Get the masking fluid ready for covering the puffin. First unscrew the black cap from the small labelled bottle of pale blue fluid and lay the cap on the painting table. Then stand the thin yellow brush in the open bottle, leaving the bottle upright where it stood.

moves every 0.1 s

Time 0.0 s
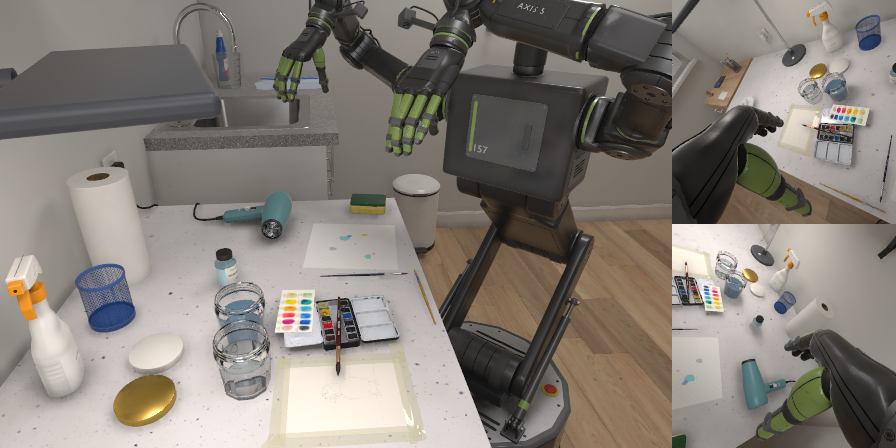C528 R482555519500600500432500426096t515488623i521606624m504606625r487607622l472604602e515543601 L530555431499600500567500574096t515512623i521394624m504394625r487393622l472396602e606524403

R501499499 L501499499
Rm500498500
Ri498500500m500481499r500489501l500498501
Ri496500500m500456485r500458494l502476507
Ri495500500m502445462r502437467l506446496
Rm502459456r503449447l507439468
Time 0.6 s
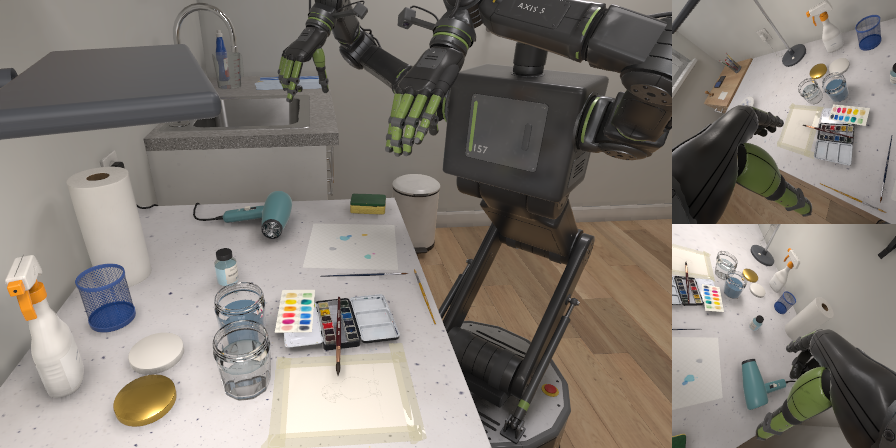C528 R482555519500600500432500426076t515488623i517605624m505553599r488550603l476563606e515543601 L530555431499600500567500574096t515512623i521394624m504394625r487393622l472396602e606524403

Ri498500500m502482469r502477457l505461455 L501500500
Rl501489465
Rm500499494r500500496l500500486
Rm500500495r500500498l501500497
Rr500500498l501500498 Lm500502500
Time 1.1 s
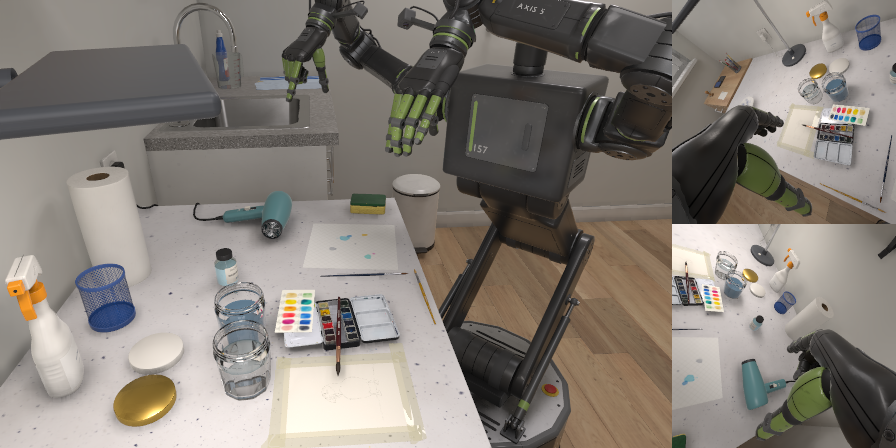C528 R482555519500600500432500426072t515488623i515605624m506543575r490539570l479538563e515543601 L530555431499600500567500574096t515512623i521394624m504394625r487393622l472396602e606524403

Rr500500498 Li498500500m500519499r500511501l500502501
Rr500500498l500500498 Li496500500m500544485r500542494l502524507
Rr500500498 Li495500500m502555462r502563467l506554496
Rl500500499 Lm502541456r503551448l507561468
Rl500501499 Li498500500m502518469l505539455
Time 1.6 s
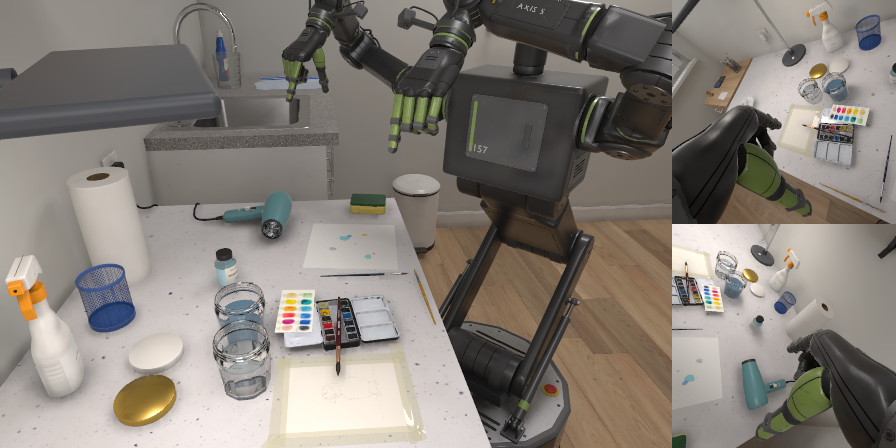C528 R482555519500600500432500426072t515488623i515605624m506543574r490539567l479538561e515543601 L530555431499600500567500574072t515512623i516396624m506455585r490460581l478459587e606524403

Rr500501499 Ll501511465
Lm500501494l500500486
Lm500500495r500499495l501500495
R501496500 L501497499l501499496
R501490500e501492500 L501490499r500500498l501500498e499491500
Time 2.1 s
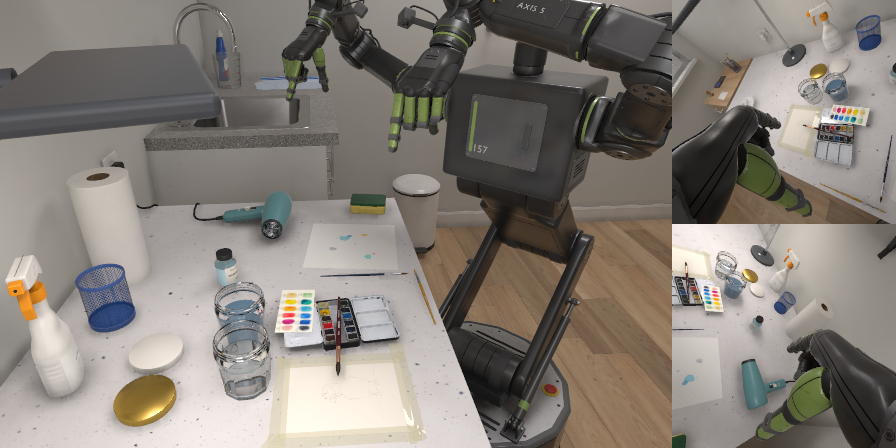C528 R482555519500600500432500426072t515488623i515605624m506543574r490540566l479539560e515543601 L530554431500600500567500574072t515512623i515395624m506457574r490460567l479461560e606524403

R501483499e501483501 L501482500r500500499l500500499e499482500
R501476499e500478500 L501477500l500500499e499477501
R501472499e499477498 L501474499e499477502
R501475499e499479499 L501476499e499479501
R501478499e500480500 L501477500e499479501
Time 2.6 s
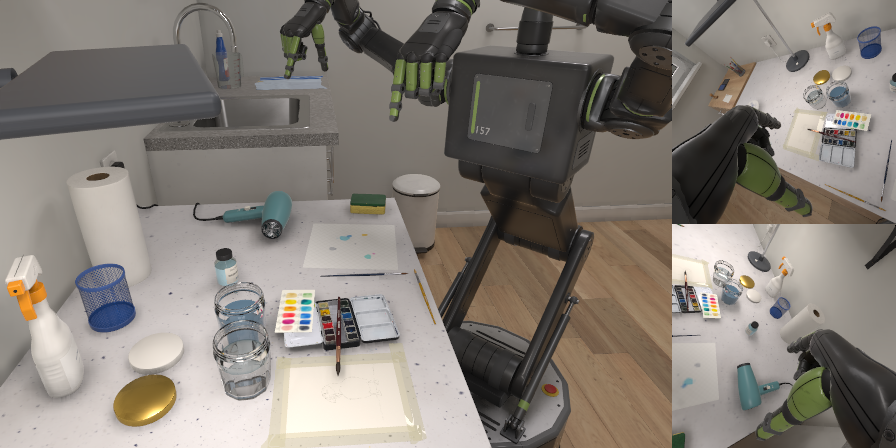C528 R482542519500600500432500426072t515488623i515605624m506543574r490540566l479539560e515532601 L530542431499600500567500574072t515512623i515395624m506457574r490460566l479461559e606513403

R501479500e500481500 L501479500e499480501
R502479500e500481500 L502480500e500480500
R502479499e500481500 L502480499e500480500
R501482499e500482501 L501483499e499481499
R501488499e502485502 L501489499e499485498
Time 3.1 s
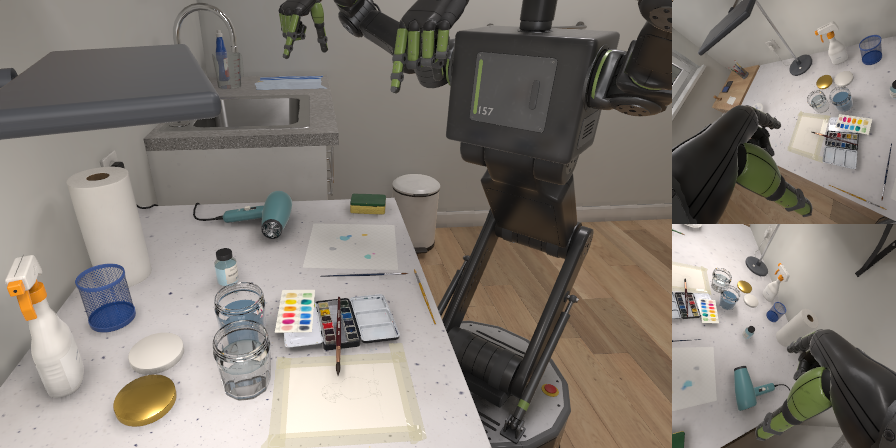C528 R482532519500600500432500426072t515488623i515605624m506543574r490540566l479539560e515521601 L530531431499600500567500574072t515512623i515395624m506457574r490460566l479461559e606502403

hold
hold
hold
hold
hold
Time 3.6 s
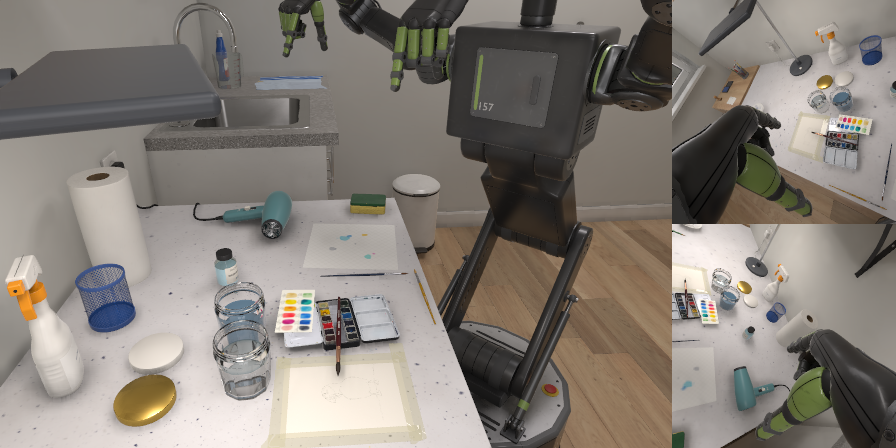C528 R482532519500600500433500426072t515488623i515605624m506543574r490540566l479539560e515519601 L530531431500600500567500574072t515512623i515395624m506457574r490460566l479461559e606500402

R498507494498505498500t500510501i500490501
R493517487496511496500t500512501i500489501
R489526480494516495500t500507501
R486533475493519495500i500498500
R484538471491521495500t500502500
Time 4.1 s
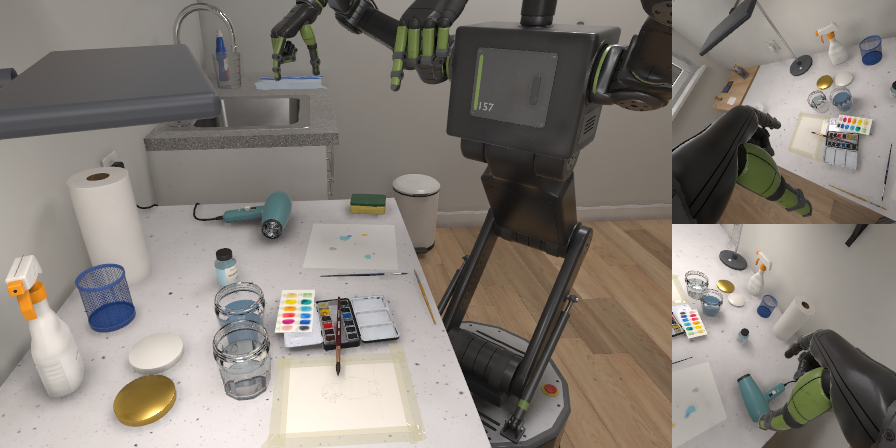C528 R476545509506599489416499446057t515497625i516595625m506543574r490540566l479539560e513519599 L530531431499600500567500574072t515512623i515395624m506457574r490460566l479461559e606500403

R483540468490523496500i499499501
R483541467489523498500t500502500
R484541467488522499500i500499500e468535477
R484541467487522501500e465558472
R483541467486522502500e470573467
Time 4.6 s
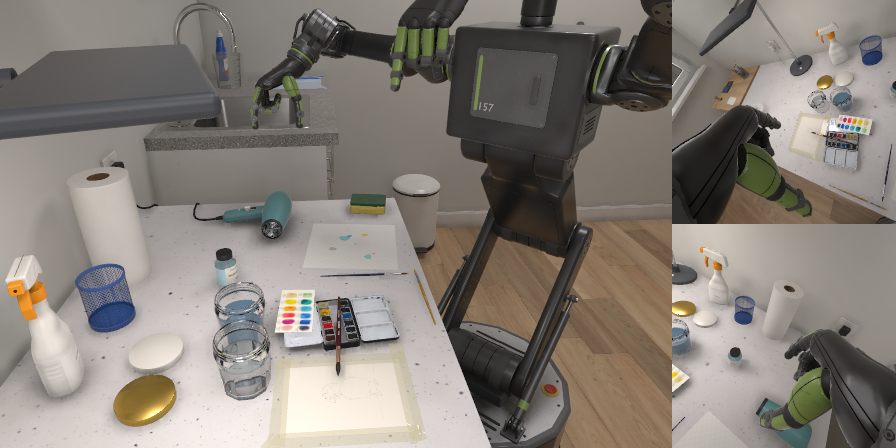C528 R465568491500594466401495485054t515500625i515593625m506543574r490540566l479539560e497535588 L530531431500600500567500574072t515512623i515395624m506457574r490460566l479461559e606500403

R483542467485522502500e480574465
R484542468485522503500e489567464
R486541469484521504500
R487540471483520505500
R487540474482519505500
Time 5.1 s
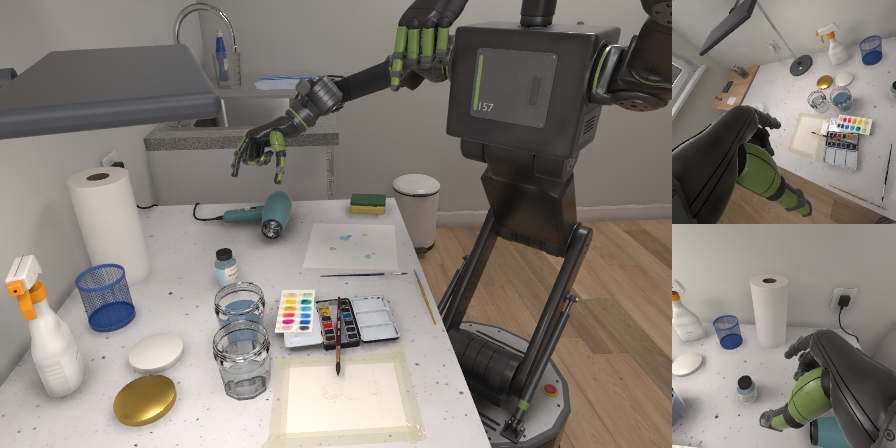C528 R454591474477579444404490526054t515500625i515594625m506543574r490540566l479539560e492570570 L530531431499600500567500574072t515512623i515395624m506457574r490460566l479461559e606500403

R488539475481518506500
R489537478481517506500 L501499501
R491536481480516506500e522540478
R493533485480514505500
R494528488482511505500
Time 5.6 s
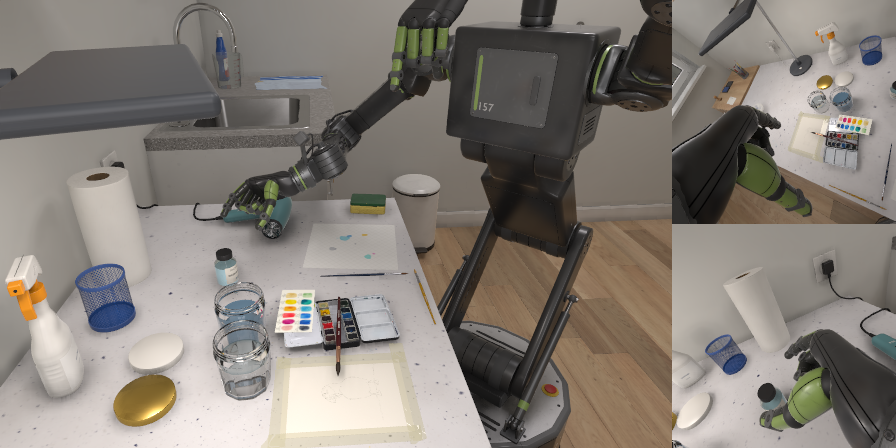C528 R447609463451552430416496555054t515500625i515594625m506543574r490540566l479539560e502594558 L530531431500600500567500574072t515512623i515395624m506457574r490460566l479461559e606500403

R496522492485509504500
R498514495489506503500
R500506498494503502500
hold
hold
R501499500
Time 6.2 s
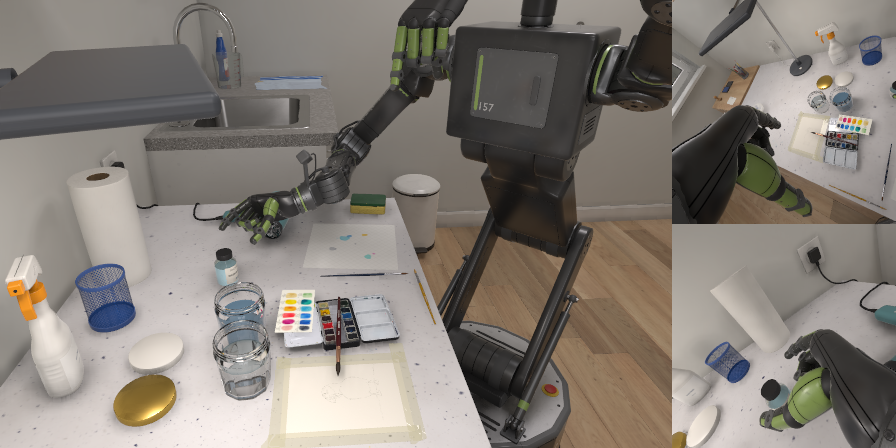C528 R446615461444540428421500561054t515500625i515594625m506543574r490540566l479539560e508601553 L530531431500600500567500574072t515512623i515395624m506457574r490460566l479461559e606500403

R500501499t500504500i500494500
R497511495
R493521491t500504500i500494500
R491526489t500504500i500494500e509510483
R490524488t500504500i500494500e511510481
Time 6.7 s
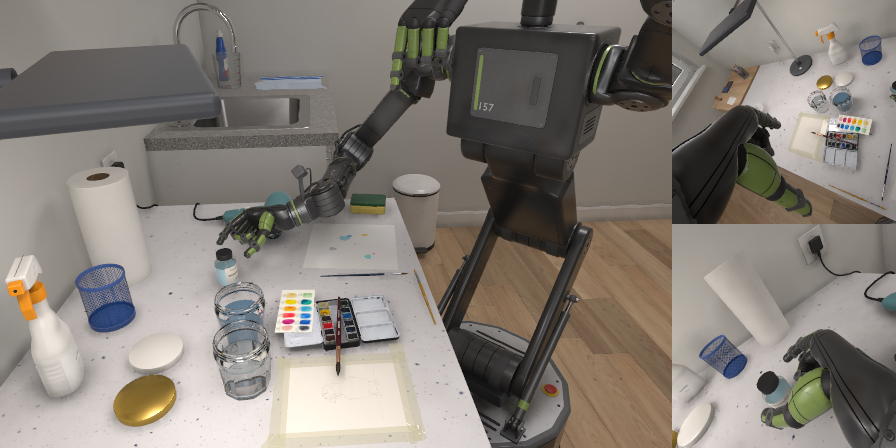C528 R443623457444541428421500561046t515504625i515586625m506543574r490540566l479539560e511604549 L530531431500600500567500574072t515512623i515395624m506457574r490460566l479461559e606500403

R491518487t500504500i500495500e506507481
R492511488t500504500i500495500
R496505493t500504500i500495500
Rt500504500i500495500
Rt500504500i500495500
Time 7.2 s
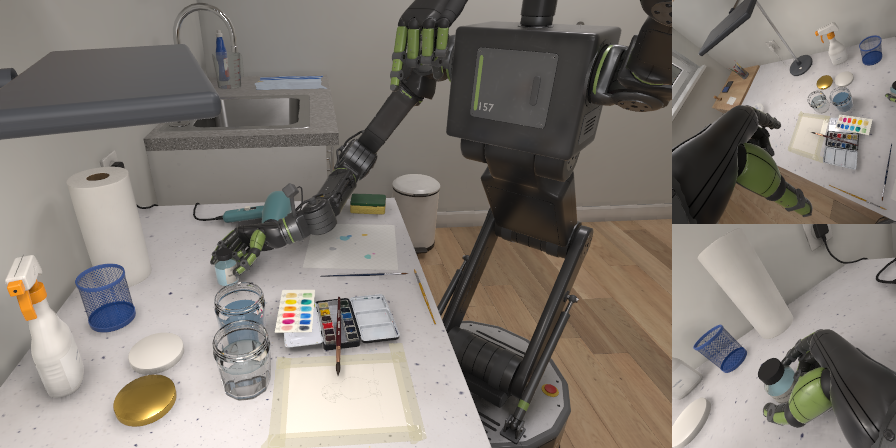C528 R439629453444540428421500561035t515510624i515578625m506543574r490540566l479539560e512606542 L530531431500600500567500574072t515512623i515395624m506457574r490460566l479461559e606500403

R501499501t500504500i500495500
Rt500504500i500495500
Rt500504500i500495500
R501498500t500505500i500495500
Rt500505500i499500500
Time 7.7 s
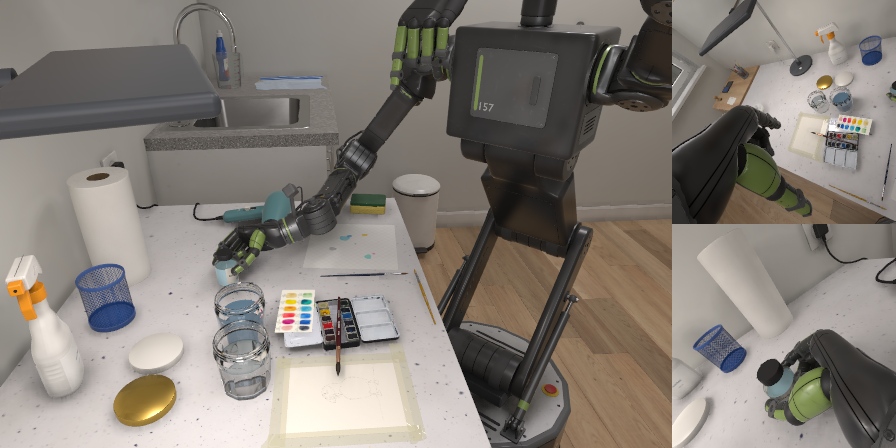C528 R439629453444541428421500561027t515515625i515572626m506543574r490540566l479539560e512606543 L530531431500600500567500574072t515512623i515395624m506457574r490460566l479461559e606500403

Rt501514498i501487497m500500499r500500498l500500499
Rt502528493i503473491m500500497r500500497l501500497
Rt504538487i506461483r500500497
Ri506463484m500500497r500500497l501501497
Rt503539487i507461483m500500497r500500497l501500497
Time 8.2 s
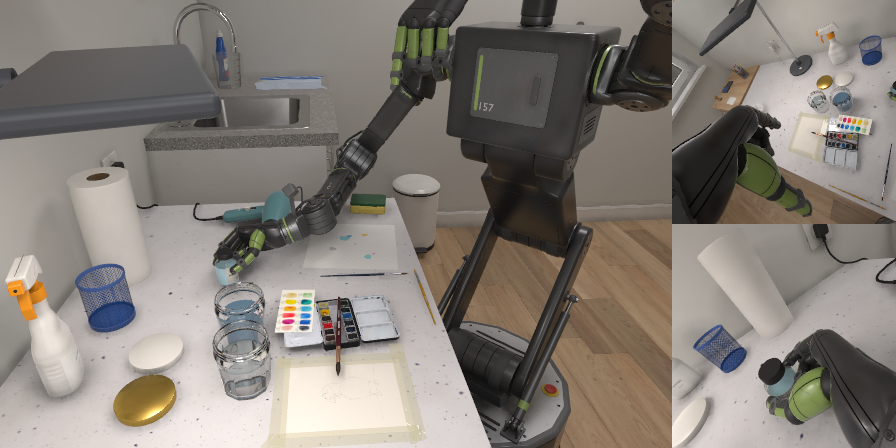C528 R439629453444541428421500561023t515519624i516571625m506543571r490540563l479539557e512605543 L530531431500600500567500574072t515512623i515395624m506457574r490460566l479461559e606500403

Rm500500497r500500497l500500498
Rm500500497r500500497l500500498
hold
R502498500m500500497r500501497l500501498
R502497500
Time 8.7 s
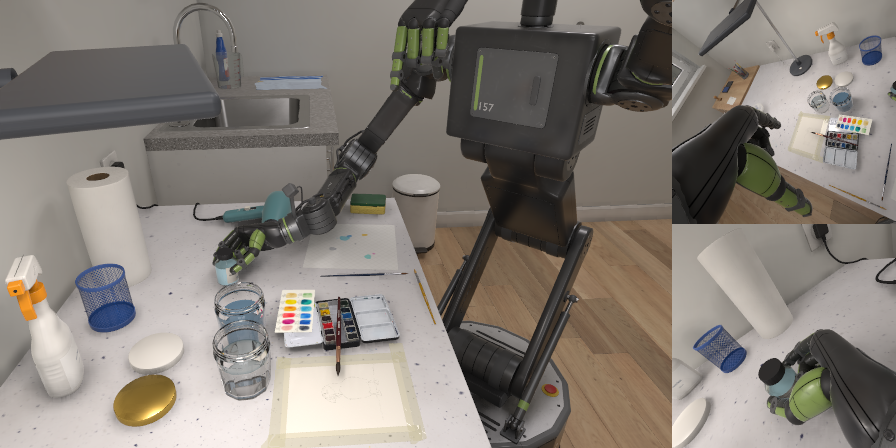C528 R439629453444541428421500561023t514519624i515571625m506543566r490540559l479540554e512605543 L530531431500600500567500574072t515512623i515395624m506457574r490460566l479461559e606500403

Rt505538487m500500497r500501498l500501498
hold
hold
R503487500498495499500m500501499r500501499l500501499 L499505494505502501500t500489501i500511501
R505475499497489498500 L494513487511505501500t500488501
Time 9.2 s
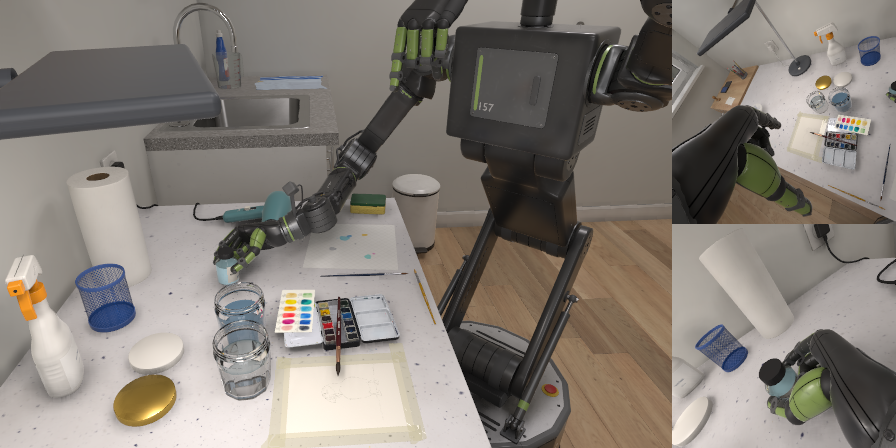C528 R439627453447540426419501559023t514519624i515571625m506544563r490541557l478541552e511605544 L529532430499600503568499574068t515510624i515398625m506457574r490460566l479461559e606502401

R513466495496484497500e484484525 L490522478517508502500t500486501i500513501
R522461490494480496500m500501500r499501499e482480526 L486528471521510503500t500488500i500513500
R533463485493478496500e484481523 L484530467522510503500t500495501i500506501
R540466481493477496500e487483517 L484531465522510504500t501483500i501518500m500500498r500500498l500499498
R545471479494479497500e490487509 L485529468520509505500t500496500i500504500m501500500r500500499l500499500
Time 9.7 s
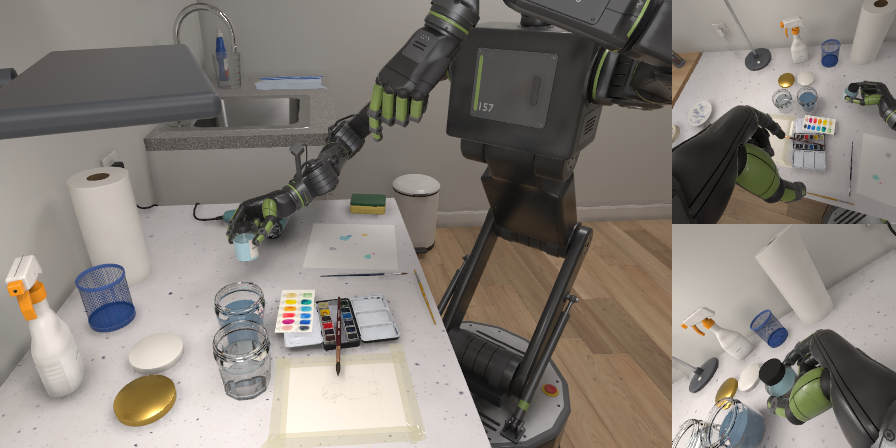C528 R454609445480534408404511525024t514519624i515571625m506545563r490542556l478542551e504596557 L520547416500592539580476555040t515492625i516417626m506457574r490460566l479461559e610523391

R547473478494480498500e492490503 L486527470519508505500t501483498i501517498m500500498r500500498l500500499
R548477477494480497500e494494498 L487525474518508504500t499504499i499494499m500500501r500500501l500500501
R548479476494481498500e494496494 L488524478518508504500i499493500
R548480476494482498500e494497490 L489523482517507505500l500500501
R549480476494481498500e493497487 L490523486517507505500
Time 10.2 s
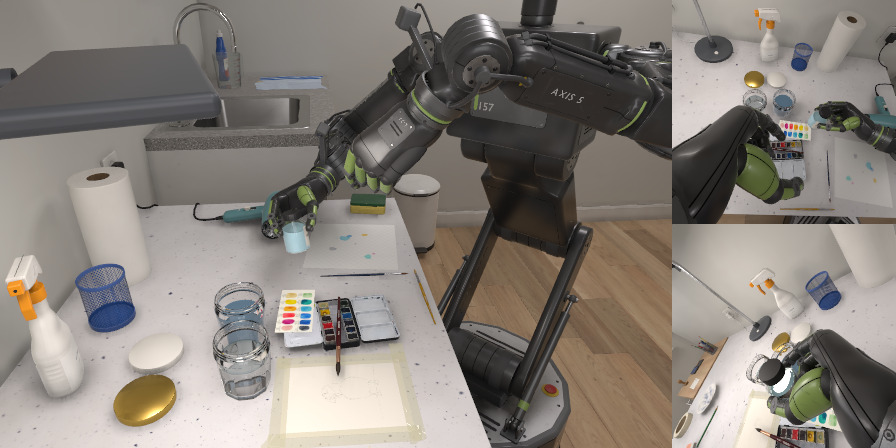C528 R480597431515523404402516489024t514519624i515571625m506545563r490542556l478542551e500593555 L512560404503573569588466532037t515489624i515417625m506457574r490460566l479461559e605540391

R549480476494481498500e492496484 L492521492517508505500
R549480476494481498500 L494520497517508505500
R546479477494481499500 L496518503517508506500
R541480479495482499500 L498517508516508506500
R532483483496485499500 L500512511513506505500
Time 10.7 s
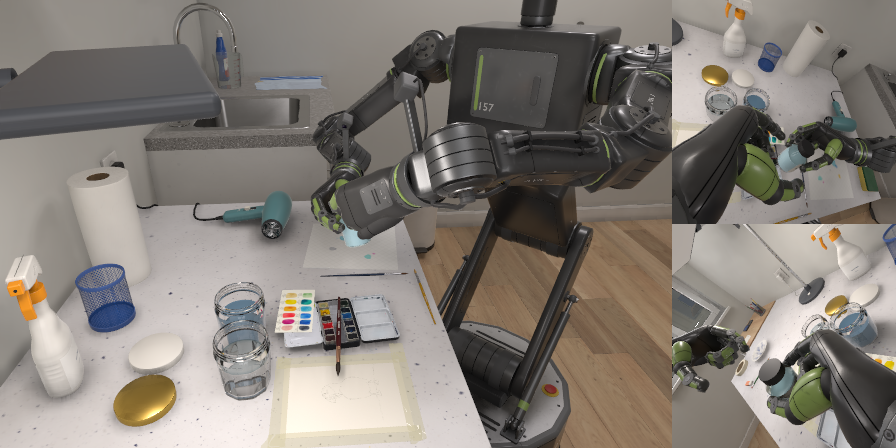C528 R506586418548513413412516454024t514519624i515571625m506545563r490542556l478542551e496590545 L509570403509548587595468507038t515490624i515417625m506457574r490460566l478461559e594550398

R523487489497488500500 L501508512510504503500
R512492495 L502503508505502501500
R504496499499498500500t506538487r500501500
hold
L502499501500500500500
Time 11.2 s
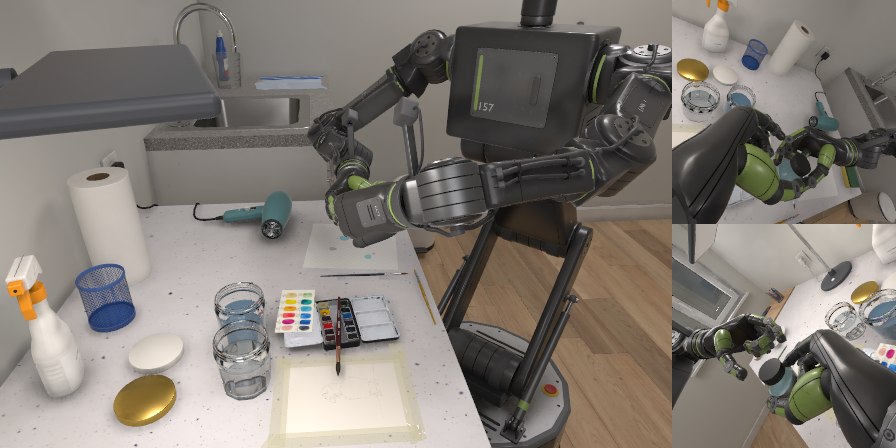C528 R512583414557509419418514444024t515519624i515571625m506545563r490543556l478542551e494588541 L509572406512540591595470501038t515490624i515417625m506457574r490460566l478461559e592553400

hold
hold
L502498501
R501499500 L503498502
hold
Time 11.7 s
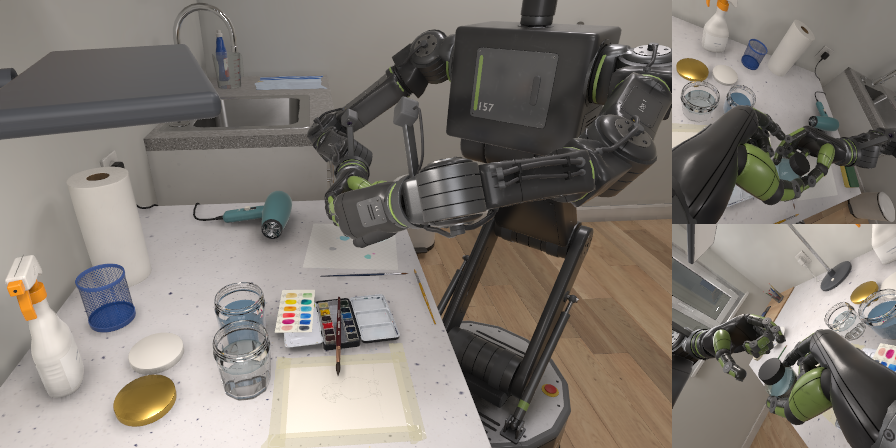C528 R512583414557510418418514444024t515519624i515571625m506545563r490543556l478542551e494588541 L509572407512540591595470501038t515490624i515417625m506457574r490460566l478461559e592554400

R501499500
hold
hold
L504502509t500494501i500505500
L506505518
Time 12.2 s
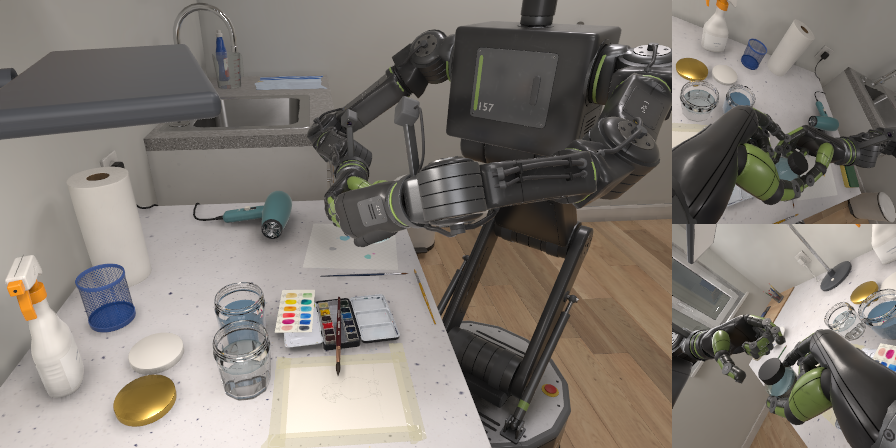C528 R511583414557510418418514444024t515519624i515571625m506545563r490543556l478542551e494588541 L509573408512540591595470501037t515489624i515418626m506457574r490460566l478461559e594555399

L507506520t500494500i500505500
L506505518i500505500
L504505516t500497500i500505500
L503505514499501500500t500497500i500505500
L502502509t500496500i500506500
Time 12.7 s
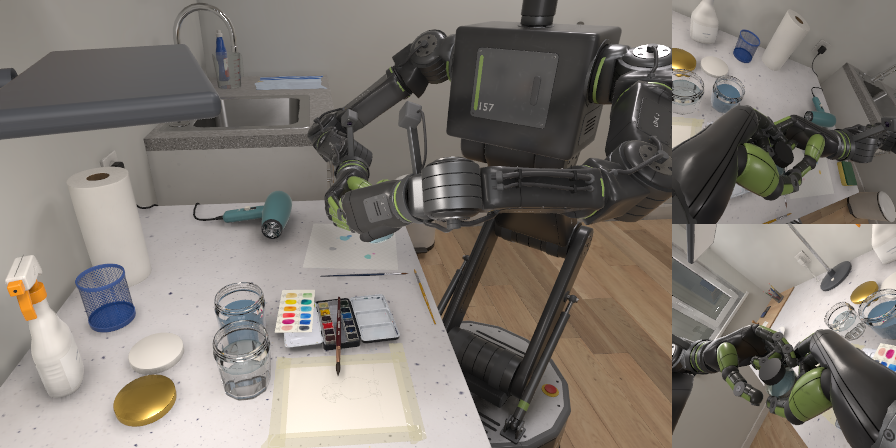C528 R512583414557510418418515444024t515519624i515570625m506545563r490543556l478542551e494588541 L512576417512540591595470501025t515482625i515426626m506457574r490460566l478461559e601562396

Lt500496500i500506500
R501497500500500500500 L502500504501500500500t500496500i500506500
Lt500496500i500506500
L502501504t500495500i500501500
Lt500495500
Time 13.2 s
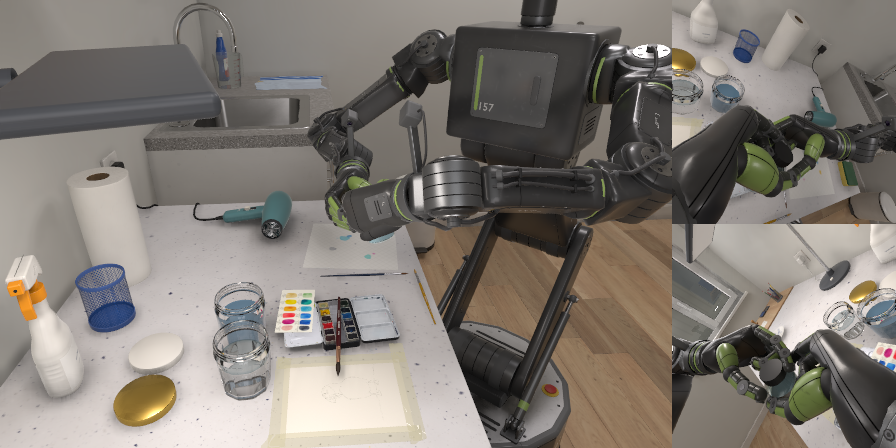C528 R512583415557510418418515445024t515518624i515570625m506545563r490543556l478542551e494588541 L512576417511541591595470501017t515476625i515432626m506457573r490460566l478461559e601562396

L502501505t500495500
L502501506t500495500
Lt500495500
R501497498 Lt500495500m500500501
Lt500500499i500502500
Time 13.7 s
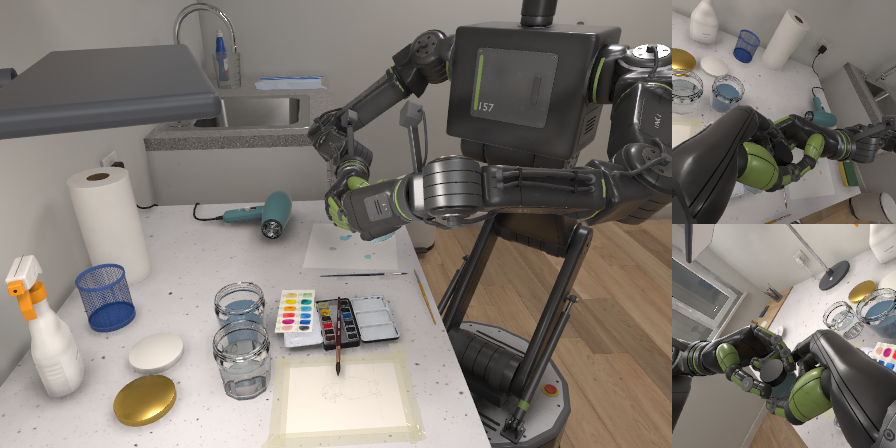C528 R512584415557510418418515445024t515518624i515569625m506545563r490543556l478542551e494588542 L512577418511541591596470502011t515469625i515431626m506457574r490460566l478461559e602562396

Lt501487496i502517496m500500499r500500499l501500499
Lt503473489i505530489m500500497r500500497l501500497
Lt505463482i507538482m500500497
Rt504540486i507464484 Lt504463482i503533483m500500497r500500497
Li500529485m500500497r500500497l500500498
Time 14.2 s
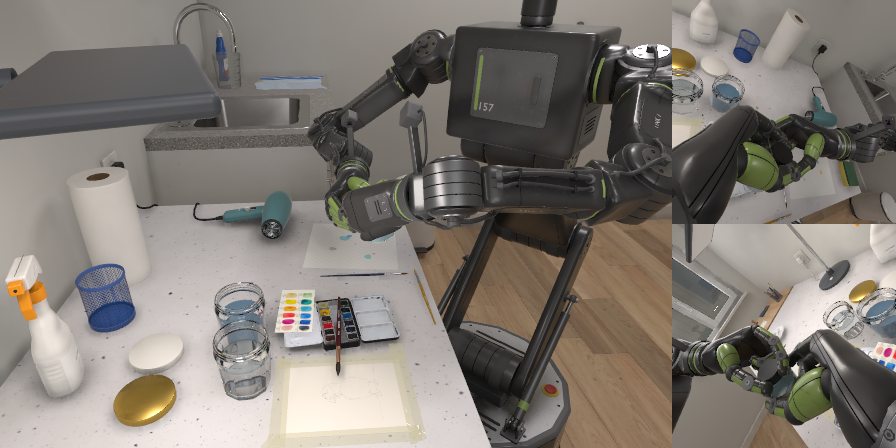C528 R512583415557510418418515445024t516518624i515569625m506545563r490543556l478542551e494588541 L512577418511541590596470501004t516467624i518439624m506456568r490460563l479461557e602562396

Lt504464482m500500497r500500497l500500498
Lm500500497l501499498
R501496499501505500500e504506495 L502501504499495500500m500500498r500500497l501499498e510501495
R502496499503512499500e512515492 L502501504497489502500
R503496499505517497500 L503500503495483503500m500501499r500499497l500500498
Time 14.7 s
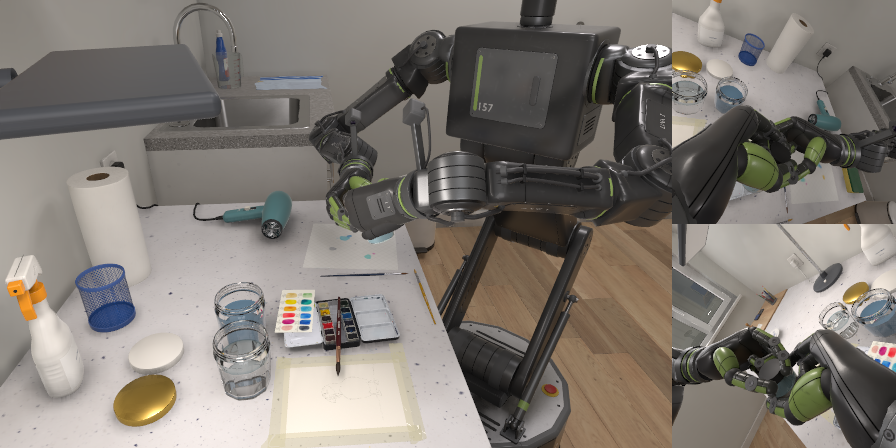C528 R512584414551512415415518451023t515519624i515569625m506545563r490543556l478542551e496591540 L511577419505544590596472509004t516465623i517440624m506453564r490460560l479460554e606563394

R503496499506521496500 L503500502494479503500
R503497499507524496500 L502500502494477504500r500499498l500499498
R501497500507525496500 L501500501493476504500
R501497501507524496500e526516464 L501500500493476504500t505467483i503526486r499499499l500499499
R501497501507524496500 L501500500493476505500
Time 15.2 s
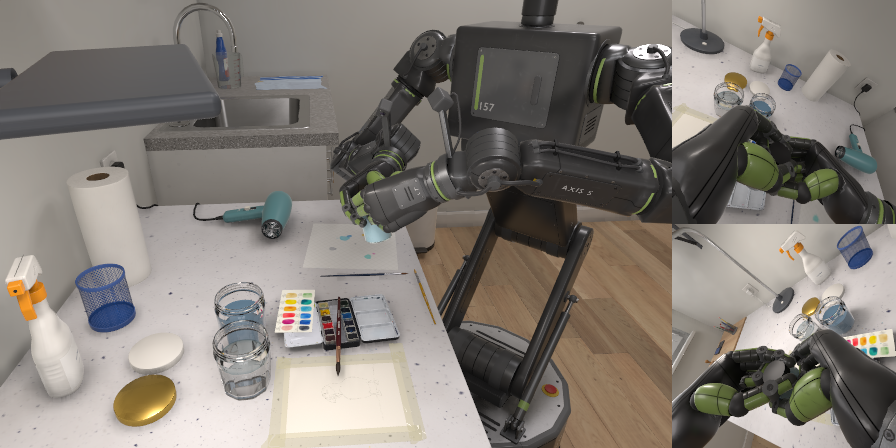C528 R512583413515520403405528491020t512520624i515565625m506547562r490543556l478542551e509603526 L510578419467553578586482548004t516467623i518443623m506452564r490459557l479459551e623562388

R501497501507524496500 L501500500493477505500i503523488m500502500r500499499
R501497501507524495500t509538486i505469485e526503459 L501500501493477504500
R501497501506520496500 L500499501494480503500
R500497501505516498500 L500499500495484503500m500502500r499499499
R499498501503509499500 L500500500497491502500
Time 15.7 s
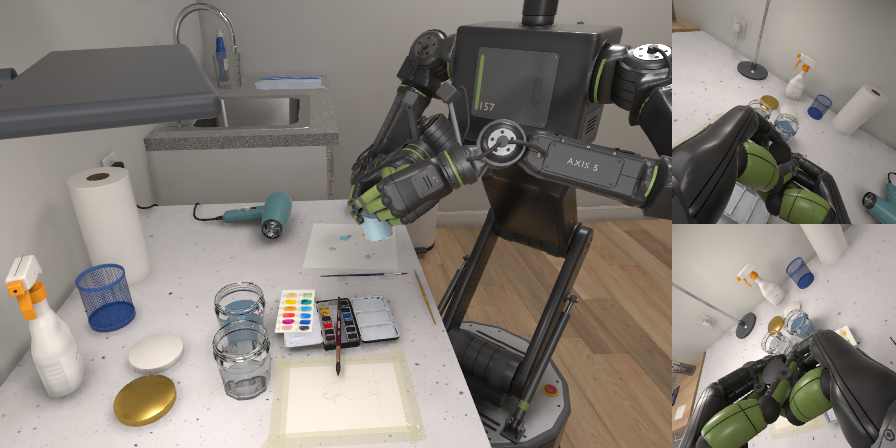C528 R511583414482531407410534529020t513521624i518565625m506546562r490543556l478542551e520604508 L509577418439556556565496576003t518466623i516444623m506453562r490458556l478459551e627564388

L501500500499496500500
R498498500500501500500t508537487i503468485
hold
L500499501500500500500
R499498500
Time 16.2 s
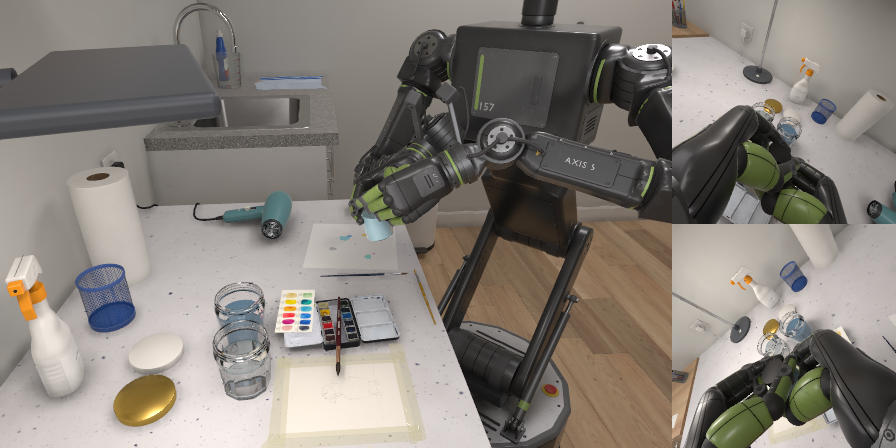C528 R511583414480532408411534532020t513521624i516565625m506546561r490543556l478542551e521604506 L509577418437556554563497577002t519466623i516443623m506453561r489457556l478458551e626565389

hold
Lt500466484
Rt509537487i505469486 Lt500469486i504520490m500501501
Rt509532490i504474489 Lt499485495i502510496
Rt508528492i503477491 Lt500501500i500499500m500500501
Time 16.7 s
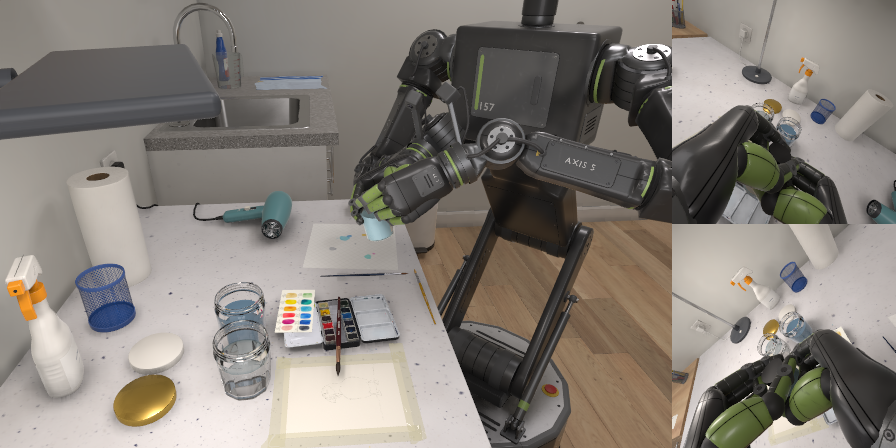C528 R511583414479532408411534532020t514521624i517565625m506546561r490543556l478542551e521604506 L509577418437556554564497577003t519466623i516443623m506453561r489457556l478458551e626565389

Rt508525493i502480492 Lt500502500i500498500
Rt507523494i501481493 Lt500504500i499497500
Rt507522495i502483494 Lt499514500i499486501m500502504r500501502l500501502
Rt507521495 Lt497520500i499479501m500503508r500501505l500501503
Ri503484495 Lt497514501i500480501m500502510r501502505l501503504
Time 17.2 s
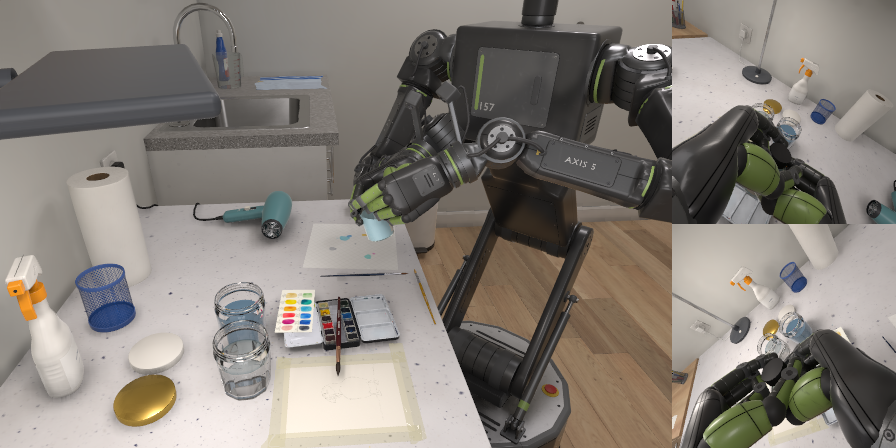C528 R511584414479533408411534532020t515521624i515566625m506546561r490543556l478542551e521604507 L509577418437556554563497577021t519478623i515428625m506455566r489458558l478459553e626565388

Rt506520496 L501501502t496511501i500492501r501502509l501501505
Rt504519496 Lt495509501i500500501m500500507r500501508
Rt504518496 Lt495509500r500500509l500500503
Lt495509500m500500505r499500508
Rt504517496 L501503502500499500500t495509499r500500508l500500502
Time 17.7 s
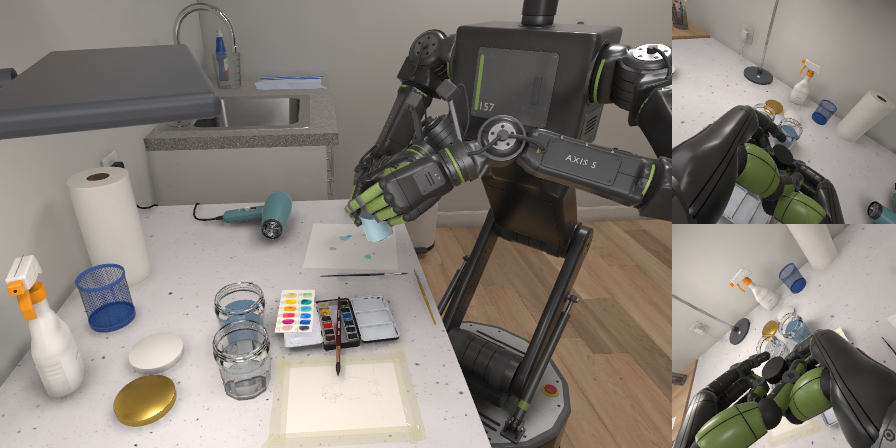C528 R511584414478533408412533533020t517522624i516567625m506546562r490543556l478542551e521604507 L509577417437557553563497578030t516484625i515421626m506457574r490460566l479461558e626565388

R500496499499497500500 L501502502498501500500
R499495500499495501500 L501500502495505501500t496509499
R498496500500493502500 L502499502492508501500r499499504
R498497501500492502500 L502498501490508501500t495510499m499499501r499499502
R497497501500491502500t500517497 L503496500489510501500t493510499r499498501
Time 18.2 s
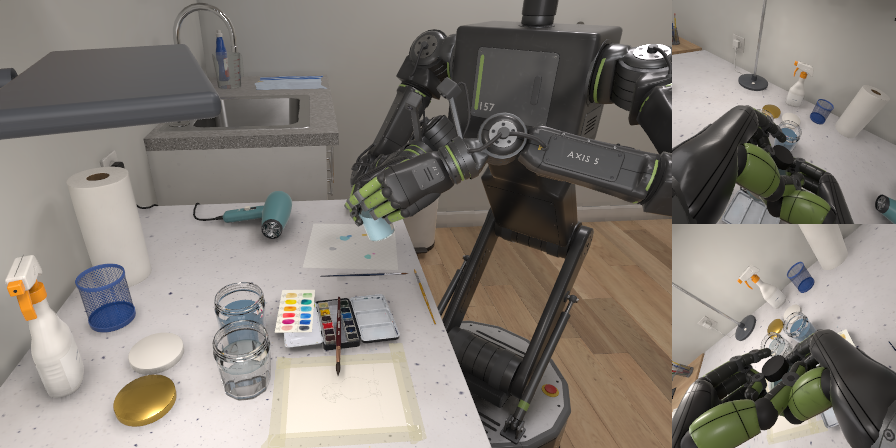C528 R511584414484532407408530526020t520522624i516567625m506546562r490543556l478542551e519604509 L509576418440562551568505573030t518484624i515421626m506457576r490460572l479461560e627562388

R496497501501489503500 L504494499487512501500r500500497
R495498502501486504500 L504492499483515500500t492511499r500500495
R494499503501484505500e475492523 L504491499480518499500t491511499m500500499
R494498503501482506500e473489525 L504490499478520499500
R495498502501481507500e474487525 L503490499477522499500m501500498r500500498
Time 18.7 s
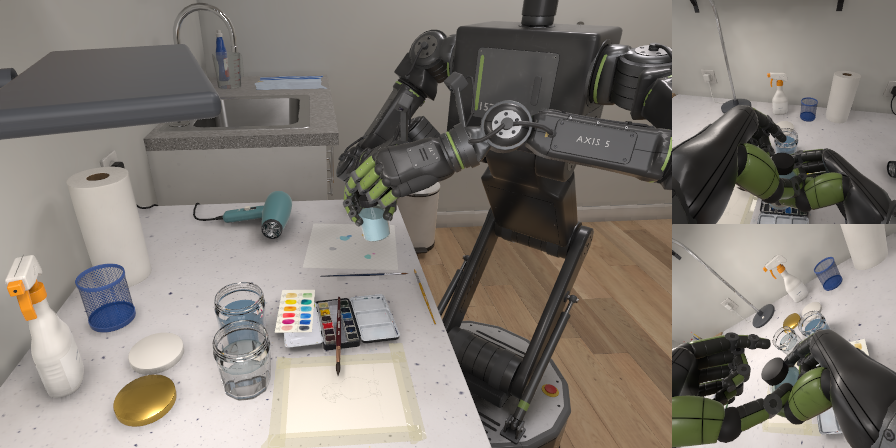C528 R511584414503533406402521504021t516520624i516566625m506546562r490543556l478542551e510602519 L511572417454577545585525546033t515486624i515421626m506456575r490459567l478461560e627550385

R495497503501481507500e473484526 L504491498477523498500
R496497503501480507500 L503492498478523498500t495507500
R497498502501480508500 L501492500480524498500t500500501
R498499501502480508500 L501493501481525497500t505493501
R498499501502480508500 L501494501481525498500t506492501
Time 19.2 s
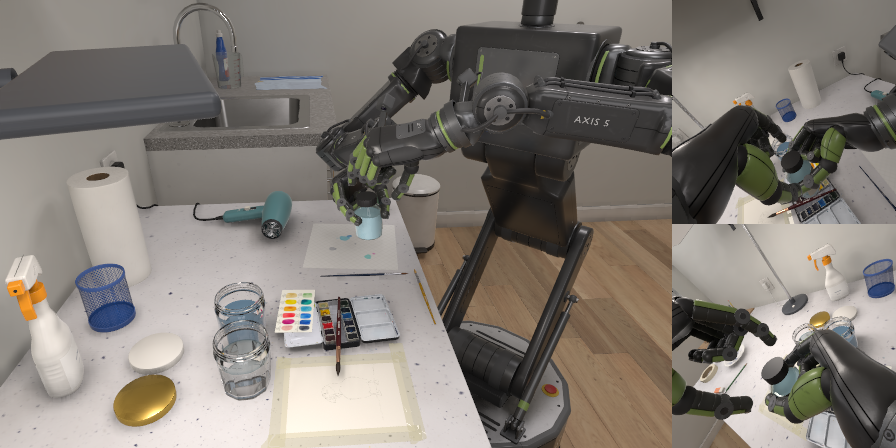C528 R510584415531539413405507470020t517521624i516566625m506546562r490543556l478542551e498593532 L513569416473592527595530494038t511492624i515421626m507456574r490460566l478461560e622541385

R498499501501481508500 L501496501482525498500t504494500
R498498500501481508500t500518496 L501498502483526498500t502497500
R498498500501480508500e478466508 L500500502484527498500
R498498500501481508500 L500502501486526499500
R498498500501483507500 L500502501488523500500
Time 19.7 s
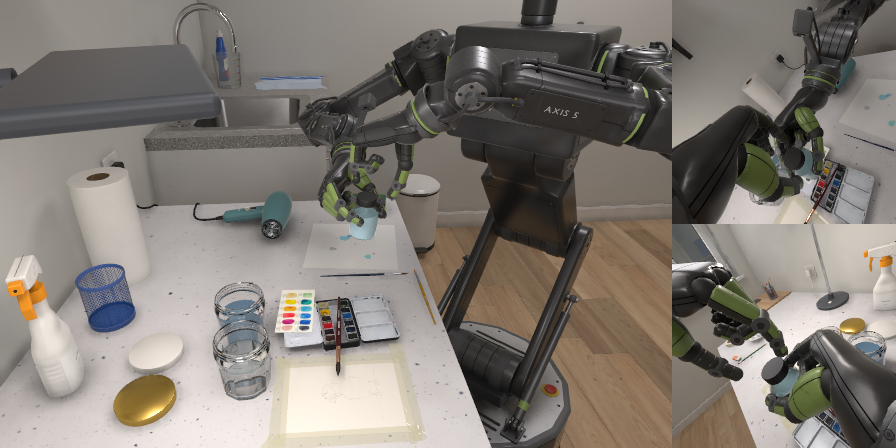C528 R509584415553547429421495438020t517521624i516566625m506546562r490543556l478542551e487578538 L513569416483598509580519443032t515486625i515421626m507456574r490460566l478461560e611541388

R499498500501486506500 L501503501491519500500
R499497500501490505500 L501502501494515500500
R501498500500494503500 L501501501496509500500
hold
R502499501
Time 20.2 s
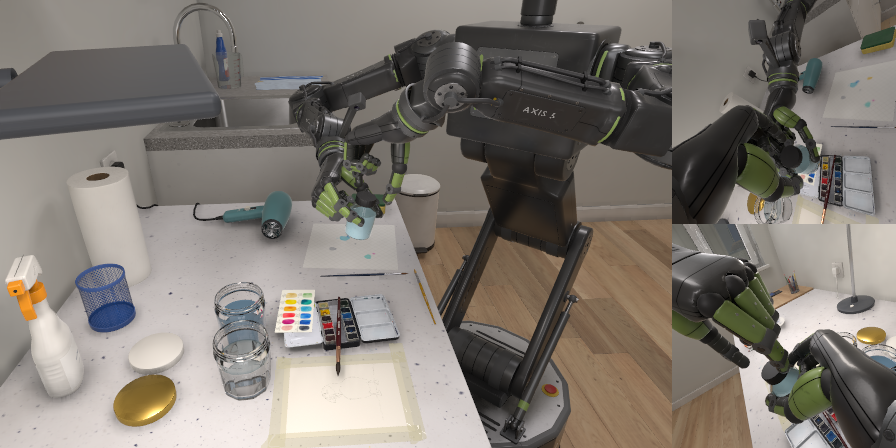C528 R509584416560551439433490426020t517521624i516566625m506546562r490543556l478542551e483568538 L512570416484599502565512425032t515486625i515421626m507456574r490460566l478461560e606541390

hold
hold
Rt499518496
hold
hold
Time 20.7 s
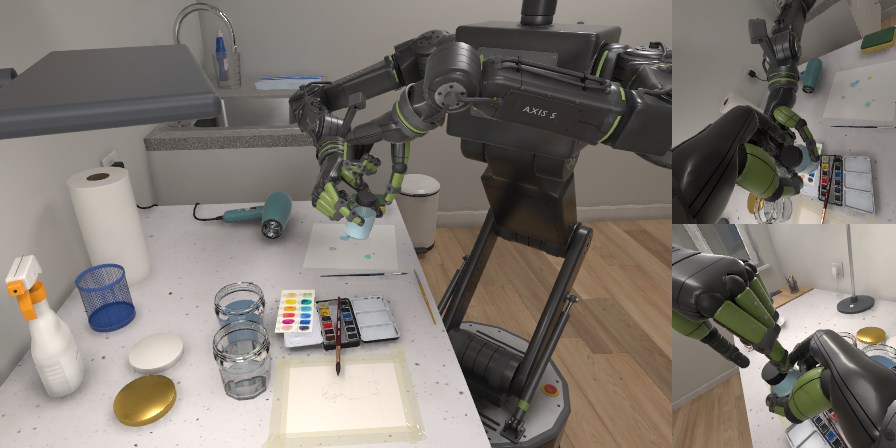C528 R509584416560551439433491426020t516521624i516566625m506546562r490543556l478542551e483568538 L512570416484599502565511425032t515486625i515421626m507456574r490460566l478461560e606541390

hold
L500502501t500495500i500505500
L498505501
L497506502i500506500
L497506502500500501500t500496500i500507500
